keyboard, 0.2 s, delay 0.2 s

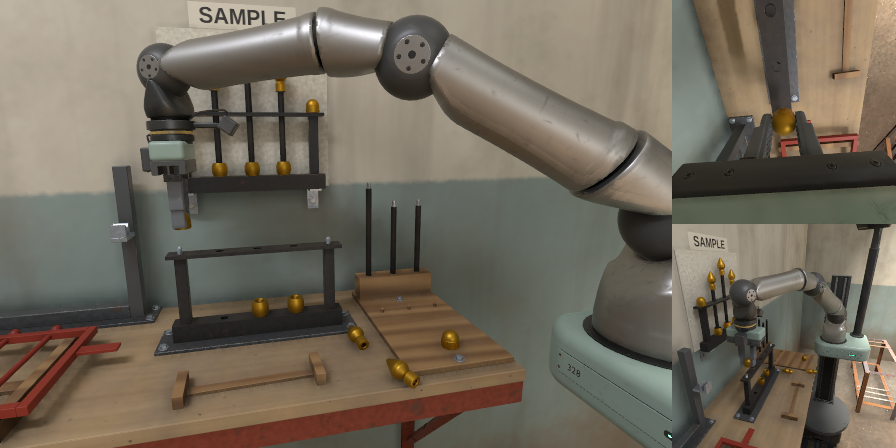R -250 107 602, 1 100 0, 21 0 -98, 26. Base. Camera 312, 0 19 98, 100 1 0

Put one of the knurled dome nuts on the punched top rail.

> a1 f3 x26
